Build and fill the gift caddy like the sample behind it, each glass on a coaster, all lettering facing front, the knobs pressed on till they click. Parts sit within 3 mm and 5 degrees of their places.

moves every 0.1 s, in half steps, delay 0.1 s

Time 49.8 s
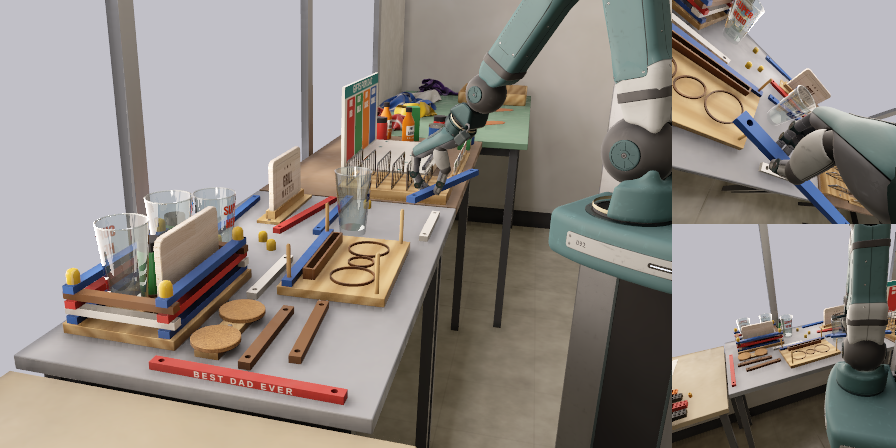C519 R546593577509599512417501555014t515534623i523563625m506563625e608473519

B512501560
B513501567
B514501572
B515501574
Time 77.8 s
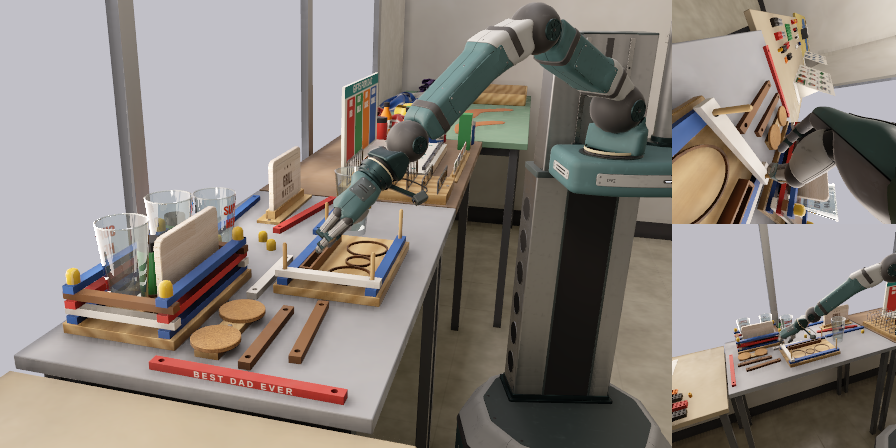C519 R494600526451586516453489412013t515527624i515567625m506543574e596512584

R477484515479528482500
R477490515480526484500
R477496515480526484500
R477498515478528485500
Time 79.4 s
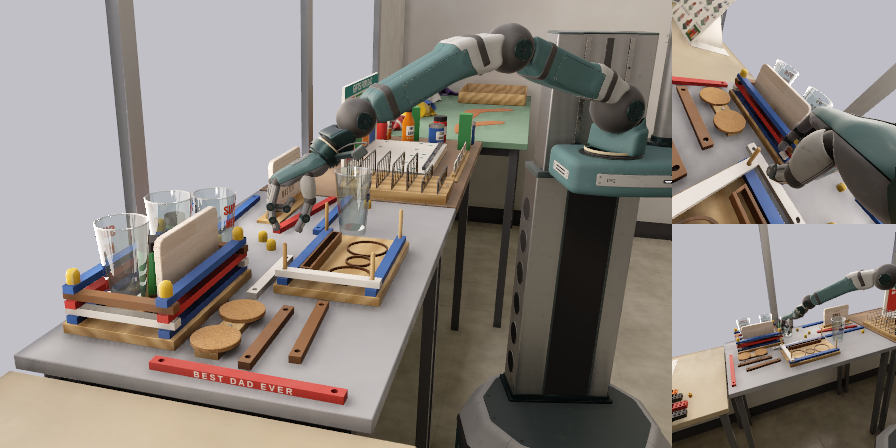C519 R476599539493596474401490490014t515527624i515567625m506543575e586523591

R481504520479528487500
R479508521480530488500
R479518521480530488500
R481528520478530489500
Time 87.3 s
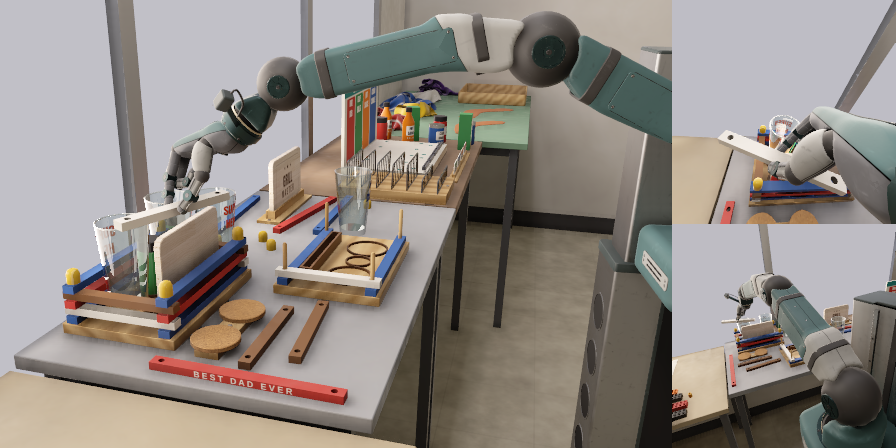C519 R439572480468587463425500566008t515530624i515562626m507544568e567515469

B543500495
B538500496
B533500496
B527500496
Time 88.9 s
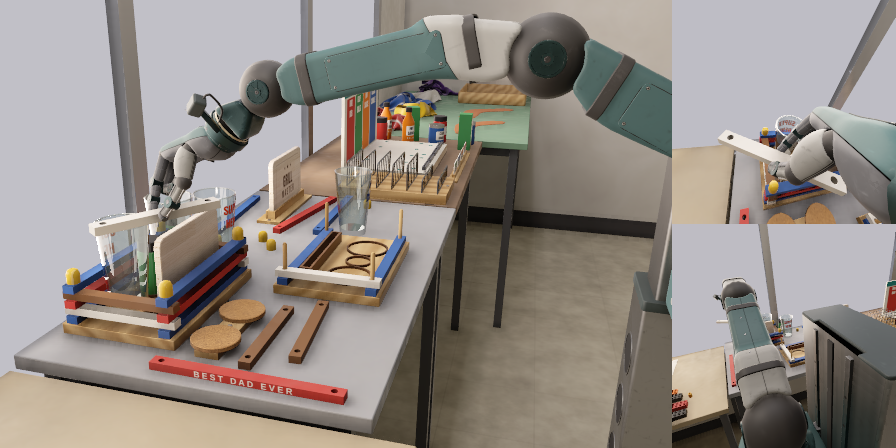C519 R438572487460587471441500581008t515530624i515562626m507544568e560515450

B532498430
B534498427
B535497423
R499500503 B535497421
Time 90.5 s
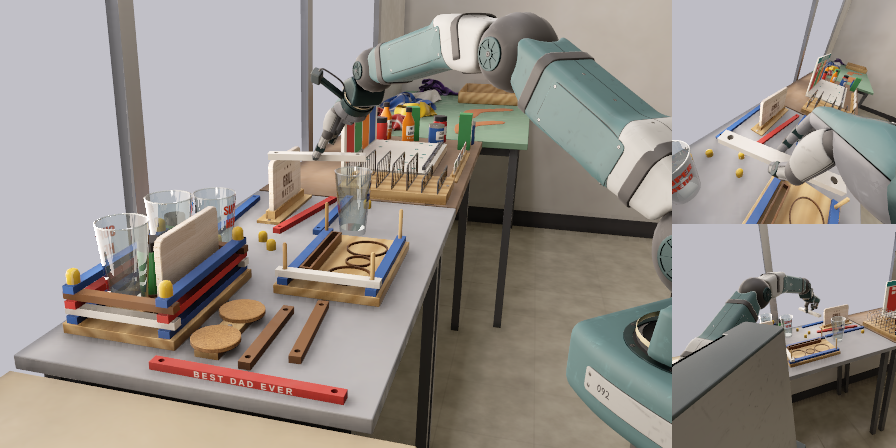C519 R493572574451587506513500599008t515530624i515562626m507544568e556516463

R499498498
hold
R500500500
hold
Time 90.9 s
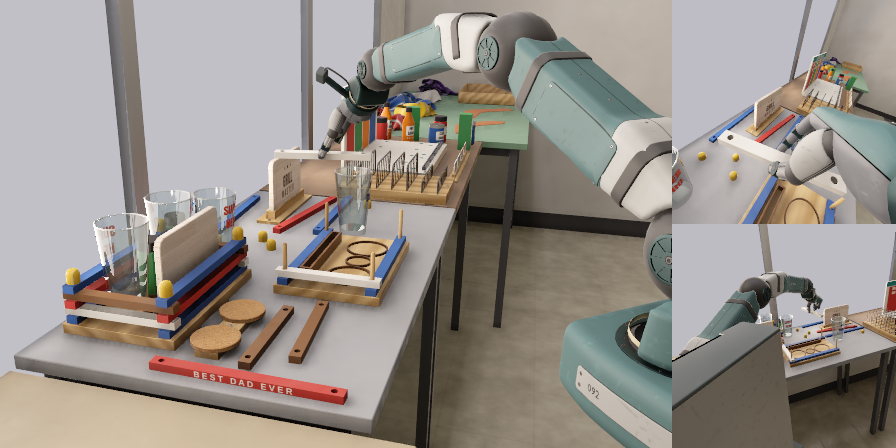C519 R494572576451587507514500599008t515530624i515562626m507544568e556515463

hold
hold
hold
hold
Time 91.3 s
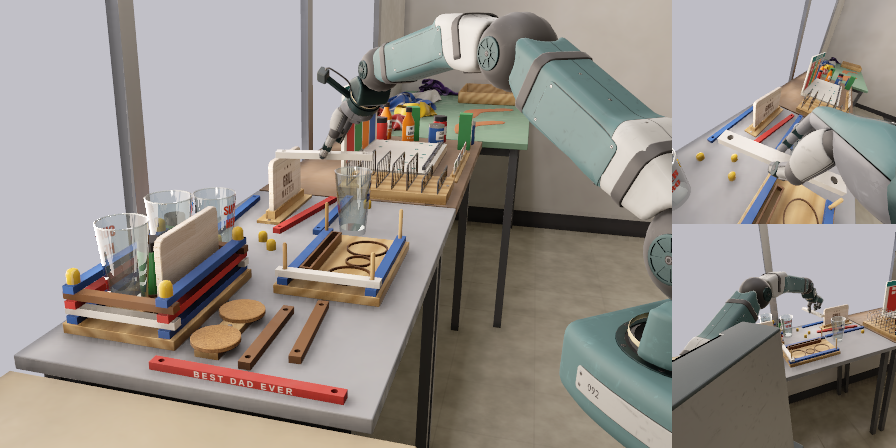C519 R495572576451587507515500599008t515530624i515562626m507544568e556516464

R518520511498504501500
R537542521498508501500
R552560531497510502500
R560568533496512500500
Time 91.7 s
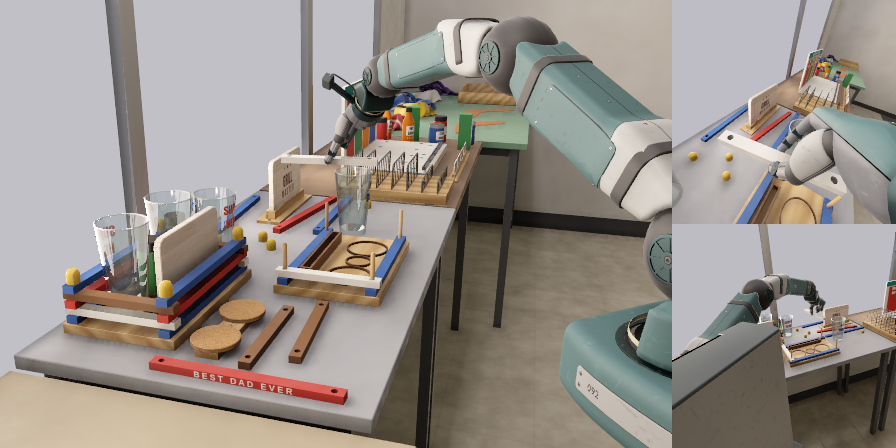C519 R502580580451587508520502598008t515530624i515562626m507544568e558519466

R565572535496514500500
R563572531497514502500
R549564523497510502500
R531550515498506501500
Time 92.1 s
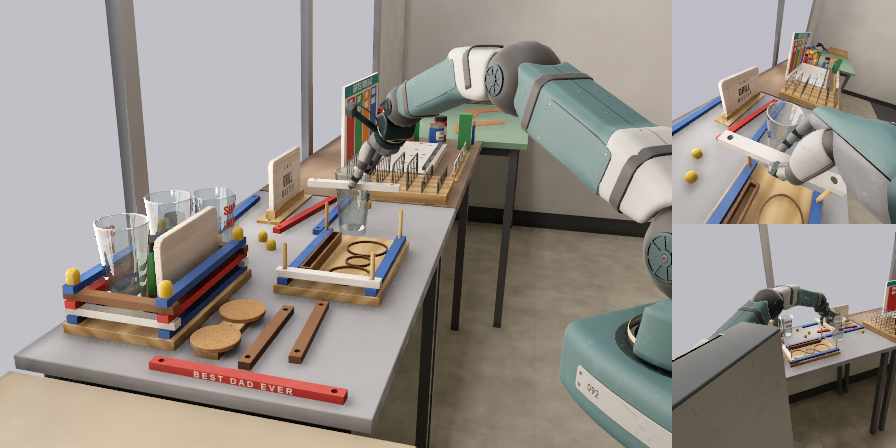C519 R513594586451587510528505596008t515530624i515562626m507544568e562527472

R518528508
R508508502500502500500
hold
hold
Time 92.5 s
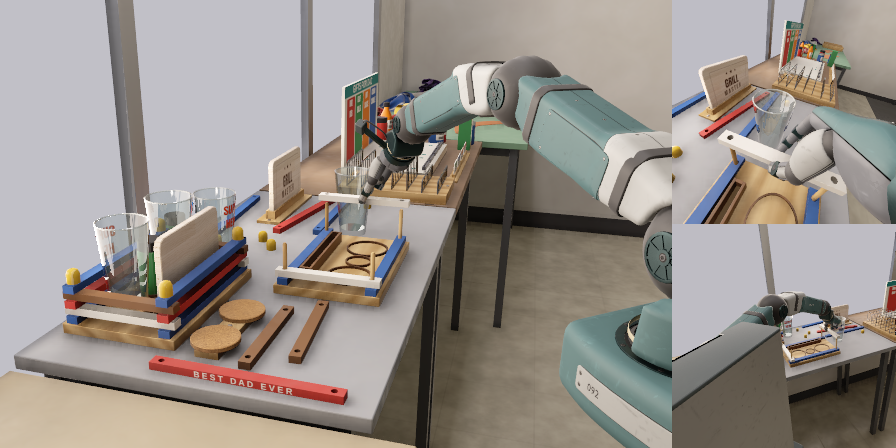C519 R516599587451587510530506595008t515530624i515562626m507544568e563529472

R500504500
R500506500
R499504498
R499504498
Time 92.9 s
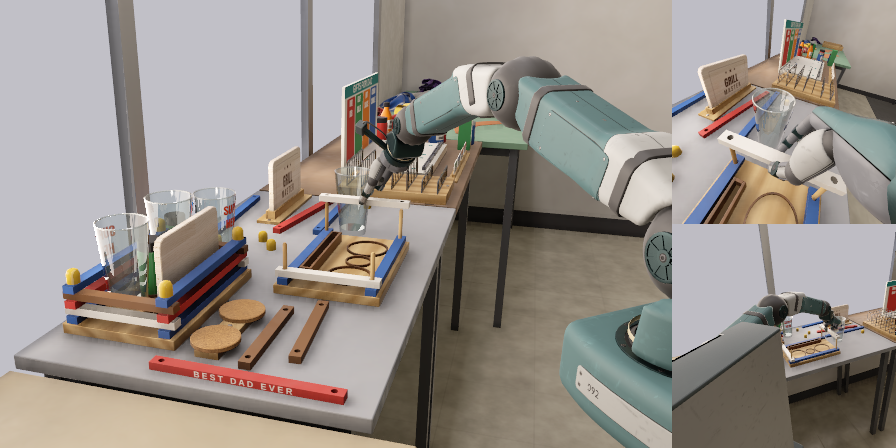C519 R516600587451587510530506595008t515530624i515562626m507544568e563530473

R500506500
R500510500
R500510500
R500510500
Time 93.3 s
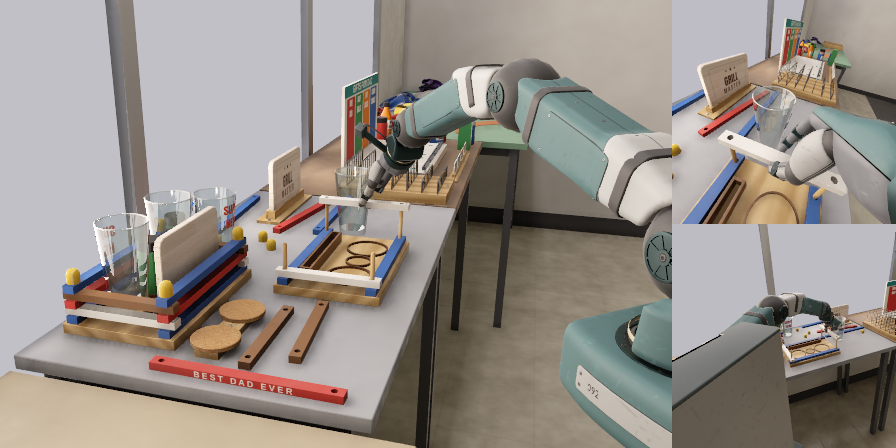C519 R516601587451587510530506595008t515530624i515562626m507544568e562531473

R500506500
hold
hold
R500518500
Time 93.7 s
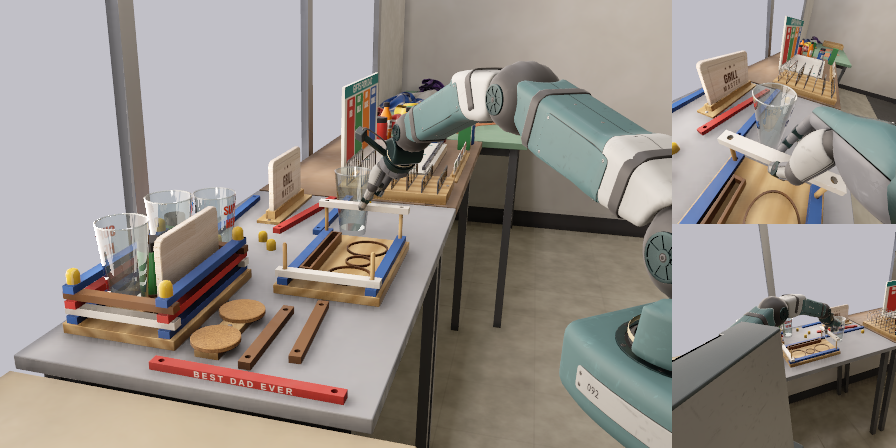C519 R516602587451587510530506595008t515530624i515562626m507544568e562531473

R500538500
R500548500
R500548500
R499542498
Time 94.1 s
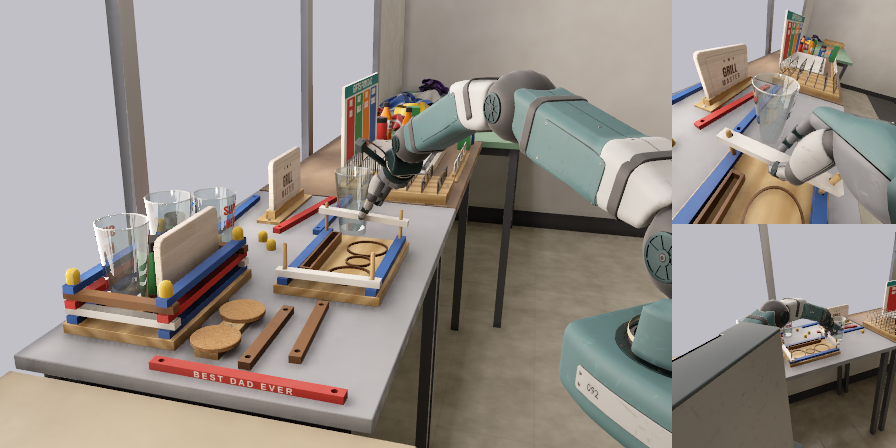C519 R516612587451587510530506595008t515530624i515562626m507544568e562536474

R500530500t501503499i501497499
R500516500t500501500i500499500
R502506499t500499500i500501500
Rt500497500i500503500
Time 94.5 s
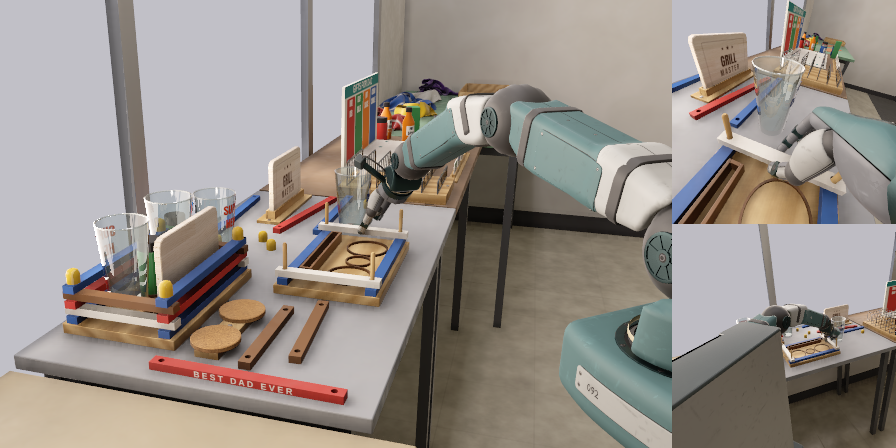C519 R516616587451587510530506595009t515530624i515563626m507544568e562539475

R500500500t500495500i500505500
Rt500493500i499507500m500500502
Rt500496500m500499504
Ri500503500
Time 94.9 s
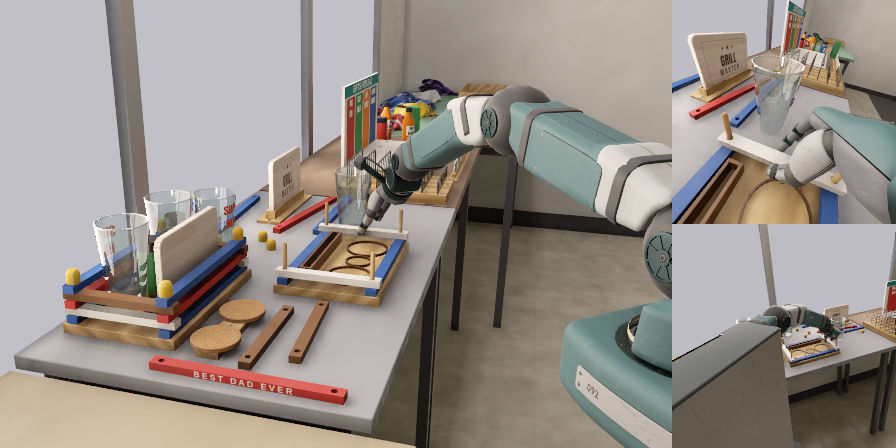C519 R516616587451587510530506595018t515524624i515569626m507544570e562539475

Rm500499503
Rm500500502
R501494497t500502500i500497499m500500502
R502472495t501506499i501493498m500500501
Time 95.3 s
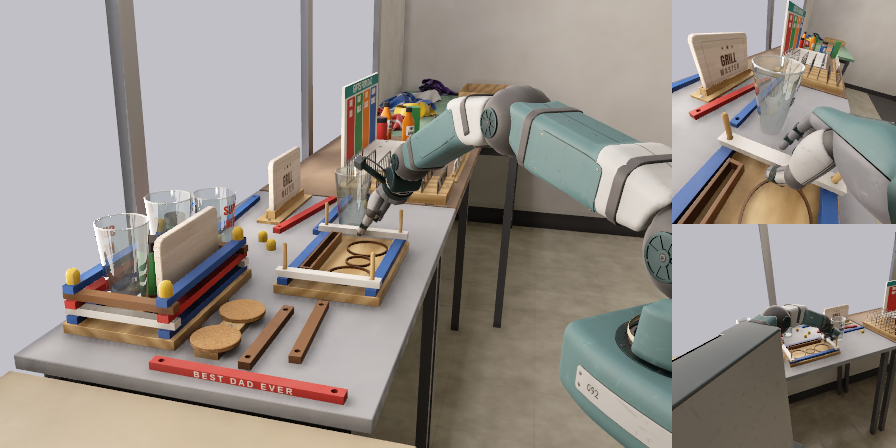C519 R516616587451587510530506595018t515524624i515570626m507543573e562539475

R506450485501502502500t501500500i500499500m500500501
R517448456500504504500t500504499i500496499
R527456425500504504500t501508498i501492498m500500497
R535470407500506504500t501513497i502487496
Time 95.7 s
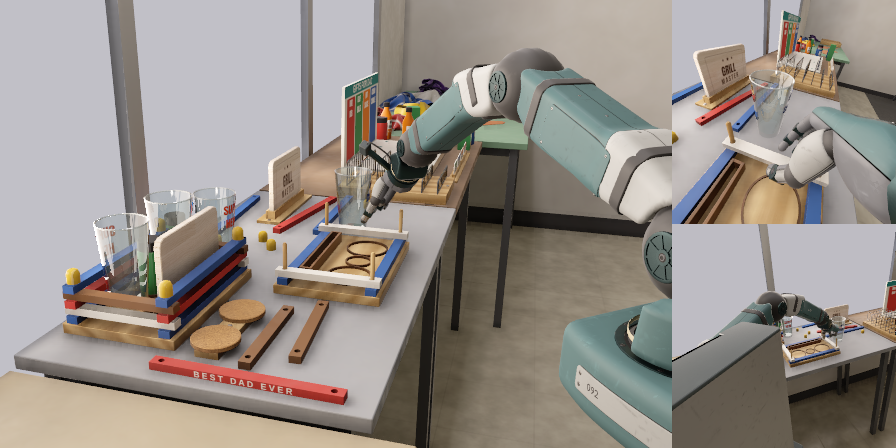C519 R520605576449585513532506594006t516531623i516561624m507543572e564520469

R537482399501506506500t500497501i500503501m500500501
R537488399501506506500t499493502i498508502
R536490397499506507500i498509503
R536492397499506507500
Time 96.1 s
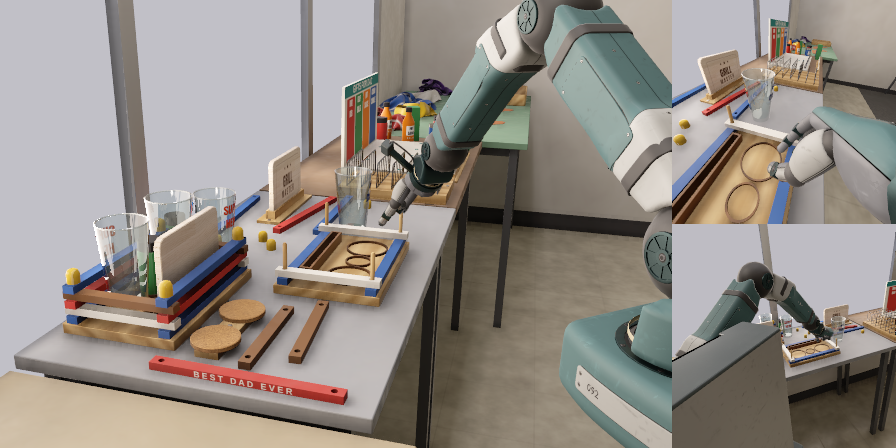C519 R528602554445582517537506593013t515527624i515567625m507543574e568500457

R537492399501506506500
R537492399501506506500
R536492397499508507500
R536492400499508507500
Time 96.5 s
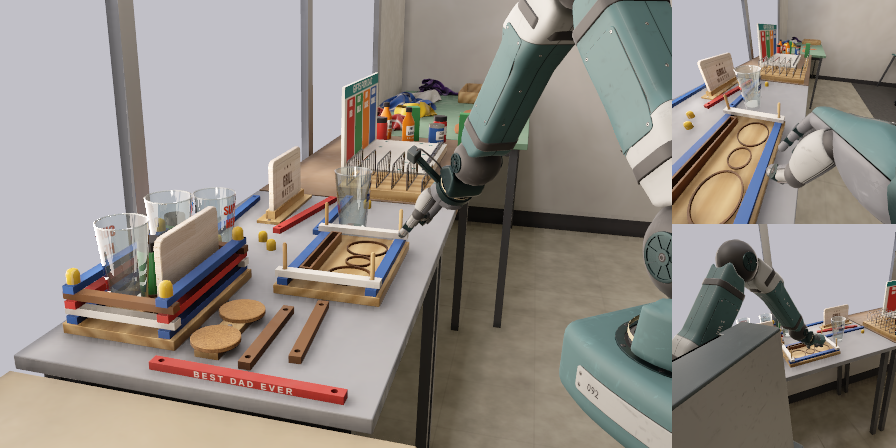C519 R536600534442579520541507591014t515526624i515567626m507543574e572489445

R532492406501506506500
R526494424500504504500
R520496445499504503500
R509500472
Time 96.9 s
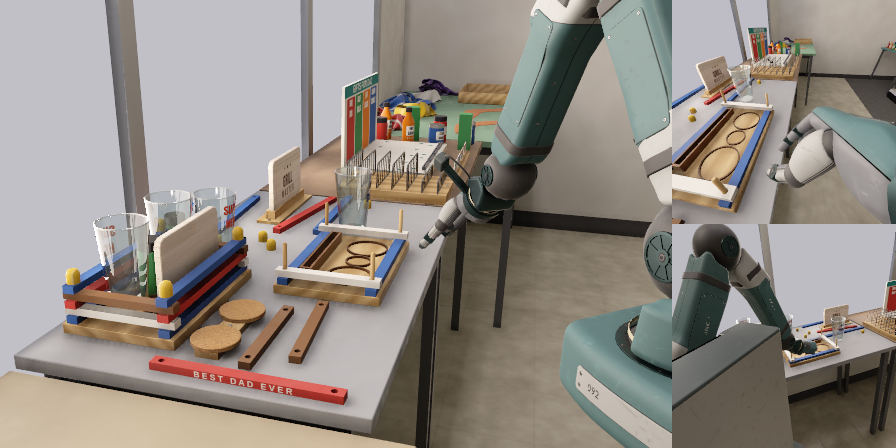C519 R542598517440576524545508589014t515526624i515567626m507543574e576482436

hold
hold
hold
B500500501
B500500506
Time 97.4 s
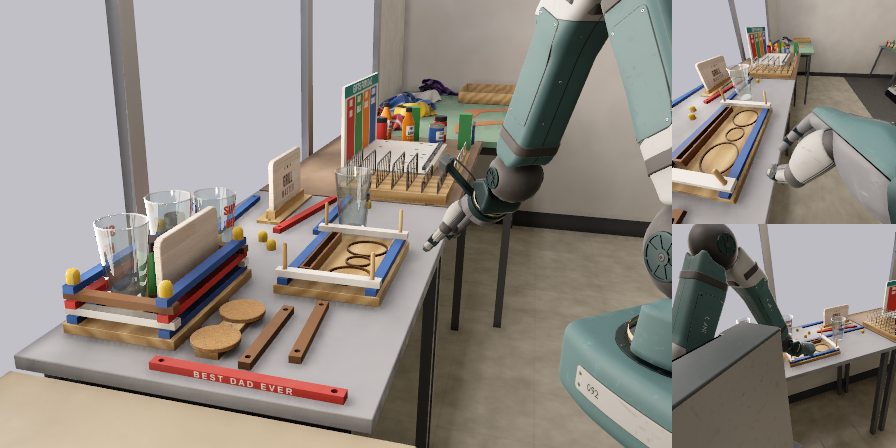C519 R542599517440576523544508589014t515526624i515567626m507543574e576482435

B500500516
B499500528
B499500539
R499500498 B500500547
